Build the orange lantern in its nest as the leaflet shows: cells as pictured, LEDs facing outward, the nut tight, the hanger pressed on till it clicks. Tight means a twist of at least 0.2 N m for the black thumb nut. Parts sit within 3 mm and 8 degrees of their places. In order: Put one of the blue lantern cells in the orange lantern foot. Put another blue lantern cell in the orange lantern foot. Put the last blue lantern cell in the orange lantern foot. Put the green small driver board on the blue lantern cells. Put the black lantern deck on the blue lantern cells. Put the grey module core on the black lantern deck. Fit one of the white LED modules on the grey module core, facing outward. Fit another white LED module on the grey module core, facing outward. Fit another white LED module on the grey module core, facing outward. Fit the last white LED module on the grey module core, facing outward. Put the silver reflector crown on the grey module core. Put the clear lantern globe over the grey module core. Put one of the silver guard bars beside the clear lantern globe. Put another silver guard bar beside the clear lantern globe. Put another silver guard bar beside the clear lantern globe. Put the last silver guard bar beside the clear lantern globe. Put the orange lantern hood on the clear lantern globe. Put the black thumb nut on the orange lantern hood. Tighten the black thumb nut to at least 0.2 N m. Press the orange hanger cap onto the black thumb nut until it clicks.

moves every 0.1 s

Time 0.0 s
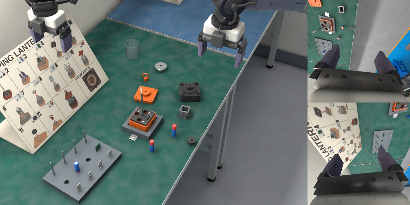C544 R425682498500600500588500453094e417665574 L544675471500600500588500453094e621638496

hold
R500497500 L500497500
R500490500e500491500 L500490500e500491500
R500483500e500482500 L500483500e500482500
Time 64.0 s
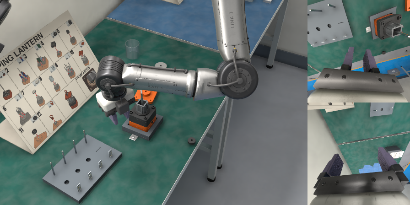C544 R389674432500600500588500453094e381657508 L472722459504600508579492561029e552677453

L484531473491468503500e491510513
L491540485495481502500e493510514
L497544494498492501500e494508513
L499542498e495507511
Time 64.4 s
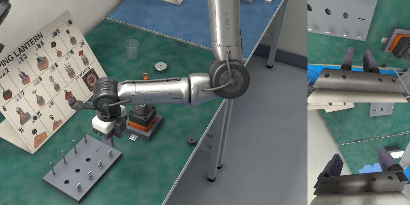C544 R389674432500600500588500453094e381657508 L467737451501600501555499583029e548681458

L500533500e496505508
L500522500e497503505
L500511500
hold
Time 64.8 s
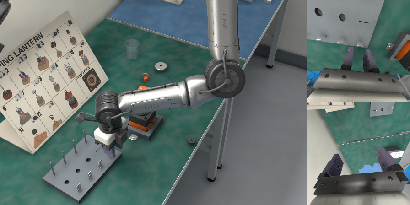C544 R389674432500600500588500453094e381657508 L467747451500600501555499583029e546683461

hold
hold
hold
L500505500499500500500
L500511500
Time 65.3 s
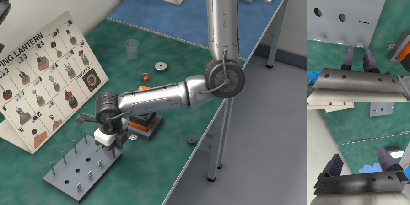C544 R389674432500600500588500453094e381657508 L467749451500600500555500583029e546683461

L500513501
L500511501500499501500
L500506500
hold
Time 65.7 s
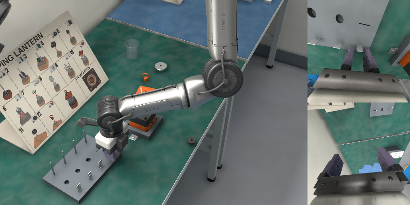C544 R389674432500600500588500453094e381657508 L467753451499600500555501584029e545684463

hold
L500500500500500500472
L500500500
hold
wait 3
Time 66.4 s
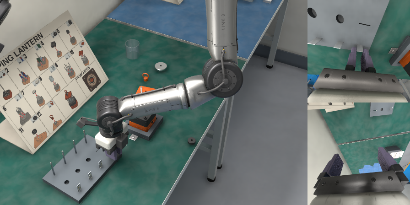C544 R389674432500600500588500453094e381657508 L467753451499600500555501584016e545684463

hold
hold
hold
hold
L500493500
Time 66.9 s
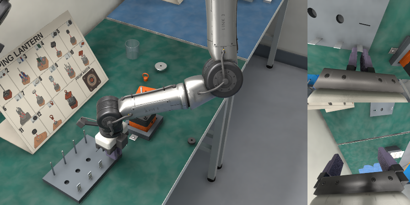C544 R389674432500600500588500453094e381657508 L467752451499600500555501584013e545684463

L500484500
L500473499
L502465501e508494490
L513463508500499499500
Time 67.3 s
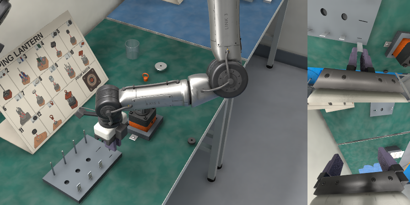C544 R389674432500600500588500453094e381657508 L467742451499600500555501584013e548682460

L527467516500498499500
L537473523500497499500
L541477526500496500500
L540480528501496500500e540492509
